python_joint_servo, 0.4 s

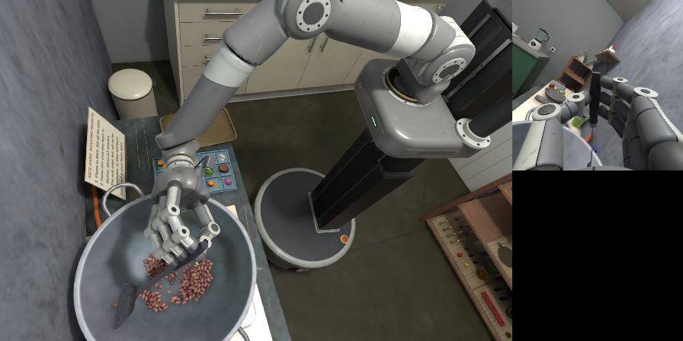R joints -4 69 9 81 -49 -113 121, 632 381 437, -8 97 23, 82 -6 56, 9, tips 0 -22 175, 30 11 178, 0 11 178, -30 10 177. Torso joints 955. Base. Camera 615 505 950, -21 -47 -86, -98 11 18
arm.servo_j([-0.073, 1.206, 0.163, 1.419, -0.848, -1.973, 2.116])
arm.gripper.move(0.009)
arm.move_thumb(0.000, -0.022, 0.175)
arm.move_index(0.030, 0.011, 0.178)
arm.move_middle(0.000, 0.011, 0.178)
arm.move_ring(-0.030, 0.010, 0.177)
torso.move(0.955)
base.move(0.000, 0.000, 0.000)

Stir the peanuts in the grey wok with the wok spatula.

arm.servo_j([-0.072, 1.191, 0.151, 1.504, -0.877, -1.973, 2.172])
arm.gripper.move(0.000)
arm.move_thumb(0.000, 0.007, 0.161)
arm.move_index(0.030, -0.004, 0.171)
arm.move_middle(0.000, -0.007, 0.169)
arm.move_ring(-0.030, -0.002, 0.172)
